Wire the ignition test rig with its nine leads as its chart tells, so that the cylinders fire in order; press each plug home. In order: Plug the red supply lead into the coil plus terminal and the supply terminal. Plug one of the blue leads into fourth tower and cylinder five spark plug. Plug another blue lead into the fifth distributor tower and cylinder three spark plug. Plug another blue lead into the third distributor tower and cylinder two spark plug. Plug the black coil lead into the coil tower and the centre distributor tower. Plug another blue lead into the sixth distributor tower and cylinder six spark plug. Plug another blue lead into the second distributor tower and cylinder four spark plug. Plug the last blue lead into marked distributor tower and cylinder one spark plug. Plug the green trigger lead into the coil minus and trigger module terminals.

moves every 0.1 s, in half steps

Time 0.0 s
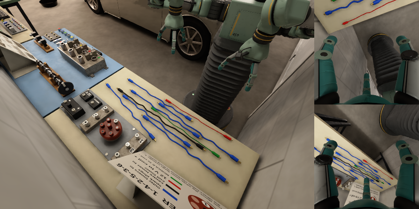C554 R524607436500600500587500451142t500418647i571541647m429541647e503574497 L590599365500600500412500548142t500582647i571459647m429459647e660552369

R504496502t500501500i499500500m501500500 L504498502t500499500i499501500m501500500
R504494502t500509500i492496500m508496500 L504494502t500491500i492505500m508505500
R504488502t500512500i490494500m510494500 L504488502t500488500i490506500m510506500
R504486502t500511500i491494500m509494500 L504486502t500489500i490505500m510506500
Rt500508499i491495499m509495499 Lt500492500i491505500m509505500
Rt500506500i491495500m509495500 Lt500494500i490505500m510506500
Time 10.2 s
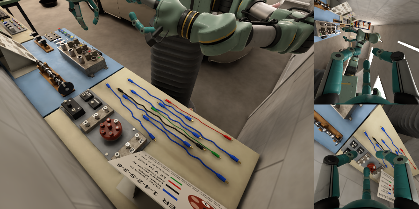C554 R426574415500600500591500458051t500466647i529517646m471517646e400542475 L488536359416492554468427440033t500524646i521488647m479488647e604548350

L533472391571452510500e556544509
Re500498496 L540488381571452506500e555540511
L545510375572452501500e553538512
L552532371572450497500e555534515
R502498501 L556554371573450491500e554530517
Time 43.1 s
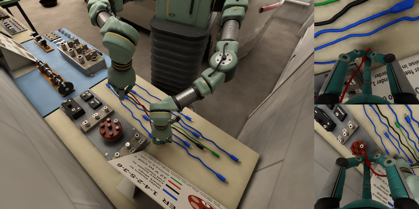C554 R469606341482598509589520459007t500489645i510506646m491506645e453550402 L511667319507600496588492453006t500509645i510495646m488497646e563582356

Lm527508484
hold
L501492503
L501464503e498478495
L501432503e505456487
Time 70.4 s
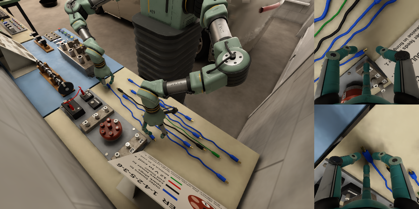C554 R424670416500600500593500464032t500476646i521512647m479512647e393584474 L505655326514597483562478425052t500534647i529483646m471483647e561570339

R501530503
hold
hold
Rt500504500i496498500m504498500
hold
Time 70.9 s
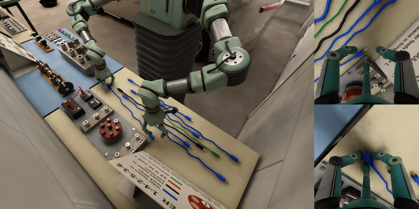C554 R424672416500600500593500464029t500477646i520511646m480511646e394586474 L505655326514597483562478425052t500534647i529483646m471483647e561570339

Rt500504500
Rt500504500i496498500m504498500 L499498502
Rt500504500i496498500m504498500
Rt500505500m504498500
Rt500499500i501500500m504498500
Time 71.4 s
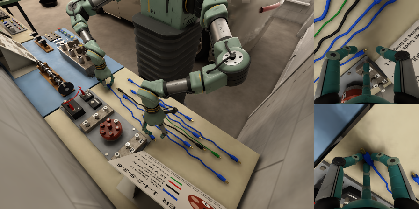C554 R424672416500600500593500464021t500481647i517510647m485509647e394586474 L505655326514597483562478425052t500534647i529483646m471483647e561570339

Rt500505498i493496497m506497497
Rt500513493i482490490m517491490
Rt500521488i472485482m525486482
Rt500520489i471484480m526487481
Rt500514493i472485482m524491484
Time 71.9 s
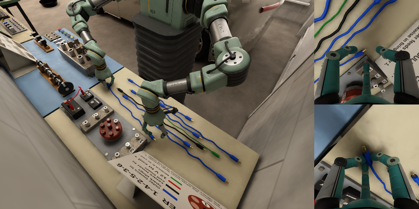C554 R424672416500600500593500464010t500490642i517509645m489502643e394586474 L505655325514597483562478425052t500534647i529483646m471483647e561570339

Rt500511495m524494486
R498502504t500511494m524495486
Ri471485481m524496485
Rm524497485
R501496503
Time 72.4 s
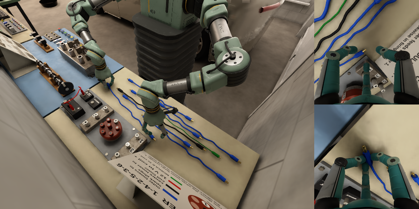C554 R424672416500600500593500464011t500490643i517509646m490502643e394586474 L505655325514597483562478425052t500534647i529483646m471483647e561570339

R505460496497498501500
R514420487493498496500m525498485
R523386474488496494500i469485479
R531376467483494489500t501510494
R537376460481492485500
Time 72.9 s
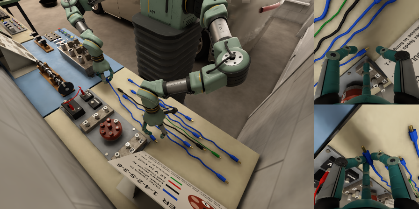C554 R428655411504600493594494467010t500490642i518509646m491504643e391578474 L505655325514597483562478425052t500534647i529483646m471483647e561570339

R539380455477492483500t501509495m524497485
R541382452475492483500
R541382452474492482500
R541382452474492480500t501508496i468485478m525498485
R540384453474490480500 L498498504
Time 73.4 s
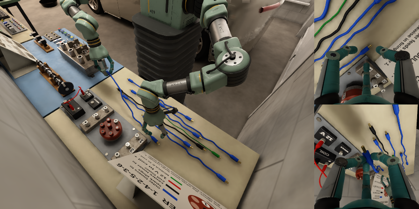C554 R436630400518595476594476475010t500490643i518508646m491504643e389567474 L505655325514597483562478425052t500534647i529483646m471483647e561570339

R537388456474492482500 L491498513
R532394465475492483500t501507496i467486477m525499485 L479500523
R519408481478494486500 L472502533
R504426500484494487500t501507497 L467504537
R483448523489496492500t501506497i466486476 L467504537
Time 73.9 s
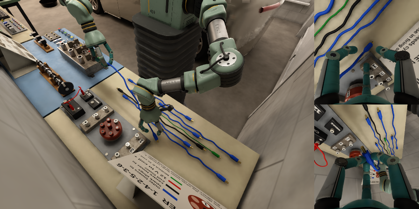C554 R441611394529588463592463485011t500490643i518508646m491505643e388561476 L500656330514597483562478425052t500534647i529483646m471483647e557570339

R467466541492498494500t501506497 L467502537
R455480560t501506497m524499486 L467502537
R450490566t501505498 L467502537
R461496552t502505498 L465504536
Rt502505498i465487475 L469504533
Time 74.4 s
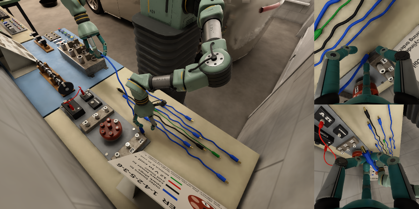C554 R432607405531587461591461486011t500490643i518508646m491505644e385561491 L492657338514597483562477425052t500534647i529483646m471483647e549571339

Rt502505498 L479502523
Rt502505498
Rt502505498
Rt502505498
Rt502504498
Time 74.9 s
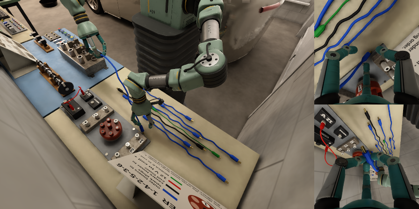C554 R432608405531587461591461486011t500490643i518509646m491505644e385561492 L491658339514597483562478425052t500534647i529483646m471483647e546572340

Rt502504498i464487474 L501496503
Rt502504498 L497498501498502499500
Rt502504498 L489506490497510501500
Rt502504498m524499486 L481516481495518502500t500496500i497502500m503502500
Rt502504498 L477524479495520504500t500494498i493504498m507504498
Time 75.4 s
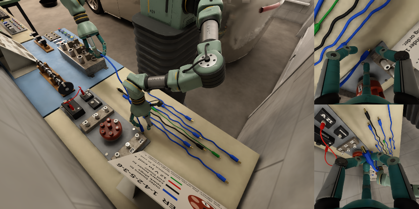C554 R432608405531587461591461486011t500490643i518509646m491505644e385561492 L488659337513597480557476421048t500532647i528484646m472484647e545573340

Rt502504499 L478528486496518503500t500497500i498502500m503502500
Rt502504499 L482530495496512503500t500493498i492505497m508505497
Rt502504499i464488474 L487530504t500501501i501499501m499500501
Rt502504498 L488528510499504502500i502499501m498499501
Rt502504498 L491526513
